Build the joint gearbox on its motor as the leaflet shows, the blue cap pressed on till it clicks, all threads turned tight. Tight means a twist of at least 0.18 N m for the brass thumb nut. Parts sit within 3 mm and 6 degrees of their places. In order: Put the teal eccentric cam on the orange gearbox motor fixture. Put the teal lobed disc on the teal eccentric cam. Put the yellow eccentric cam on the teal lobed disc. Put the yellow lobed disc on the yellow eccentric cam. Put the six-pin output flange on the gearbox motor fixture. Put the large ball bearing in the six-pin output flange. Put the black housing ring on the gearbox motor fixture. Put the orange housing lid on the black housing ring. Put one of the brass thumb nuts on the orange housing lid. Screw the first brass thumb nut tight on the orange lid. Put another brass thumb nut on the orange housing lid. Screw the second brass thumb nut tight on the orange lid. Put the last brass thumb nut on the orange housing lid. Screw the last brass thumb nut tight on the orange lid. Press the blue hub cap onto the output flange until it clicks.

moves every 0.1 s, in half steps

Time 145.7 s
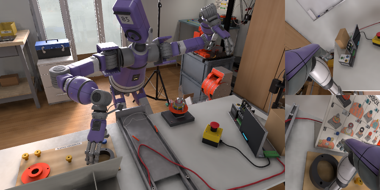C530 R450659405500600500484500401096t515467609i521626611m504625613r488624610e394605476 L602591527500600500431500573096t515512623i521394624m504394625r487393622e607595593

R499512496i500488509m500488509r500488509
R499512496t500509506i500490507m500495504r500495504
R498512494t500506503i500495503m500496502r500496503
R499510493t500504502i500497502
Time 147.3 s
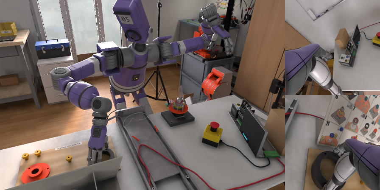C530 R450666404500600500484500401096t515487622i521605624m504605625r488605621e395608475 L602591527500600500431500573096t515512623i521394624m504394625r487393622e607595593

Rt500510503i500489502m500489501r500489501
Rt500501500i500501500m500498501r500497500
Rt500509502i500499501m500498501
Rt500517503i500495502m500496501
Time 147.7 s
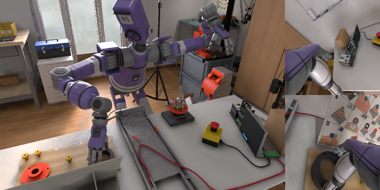C530 R450666404500600500484500401096t515487622i521605624m504604625r488600621e395608475 L602591527500600500431500573096t515512623i521394624m504394625r487393622e607595593

Rt500518503i500492502
Rt500519504i499486503m500488500r500499500
Rt500521504r500494500
hold
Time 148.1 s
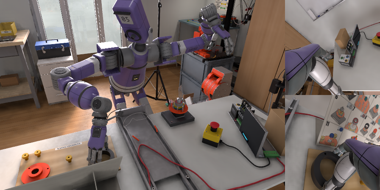C530 R450666403500600500484500401096t515488623i521603625m503603625r488598621e395608475 L602591527500600500431500573096t515512623i521394624m504394625r487393622e607595593

Rr500497501
Ri500488503r500497501
R500490500e498490501
R500470500r500498500e497484502
R501434502e497478502
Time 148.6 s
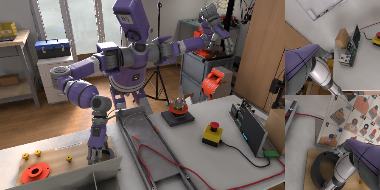C530 R450664404500600500484500401096t515487623i521603625m503602625r487598622e395606475 L602591526500600500431500573096t515512623i521394624m504394625r487393622e607595593

R504400505e497470502
R515378513500498500500
R528372524500496500500
R552394541500484500500
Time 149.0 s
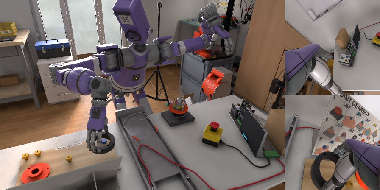C530 R453641406500600500485500401096t515487623i521603625m503602625r487598621e395600475 L602591527500600500431500573096t515512623i521394624m504394625r487393622e607595593

R575420561500470500500
R593454577501456502500e514480492
R603480587501448502500t499522505i499489503m501491501r500498500e517484489
R606498588500442500500e519490488
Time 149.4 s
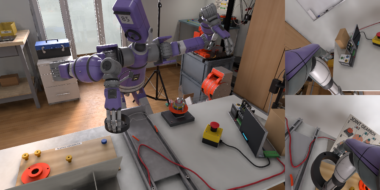C530 R470629421500600499513499401096t515487623i521603625m503602625r487598621e398595474 L602591527500600500431500573096t515512623i521394624m504394625r487393622e607595593

R606504588500436500500e523496484
R604502589502432499500e529494482
R608500591502428499500e538492478
R607500589502430499500e548496473
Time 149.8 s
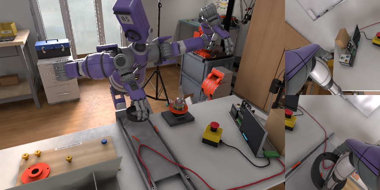C530 R492630439500600499556499417096t514487622i521602625m504602625r487598621e404594470 L602591527500600500431500573096t515512623i521394624m504394625r487393622e607595593

R607500589502428499500e558498470
R607502589502430499500e568492470
R610500590502432499500
R607500589502438499500t500523505i499490502r500497501
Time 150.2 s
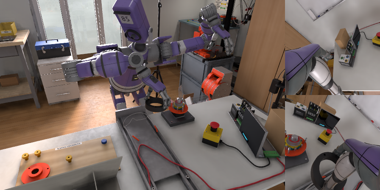C530 R514630457500600499589500454096t514487622i521602625m504602625r487598621e418592464 L602591527500600500431500573096t515512623i521394624m504394625r487393622e607594593

R606500588502442499500
R603502584502450499500e604500480
R597508579500460500500i499492502r500499500e600494489
R580520567499474498500
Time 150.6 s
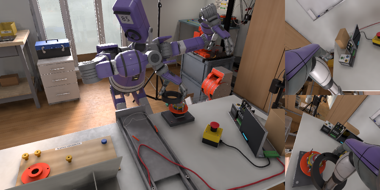C530 R535630475499600500599501489096t514486622i521601626m504601626r487597622e439592460 L602591527500600500431500572096t515512623i521394624m504394625r487393622e607595593

R558530549500486497500
R532532528
R514528512
R502518503
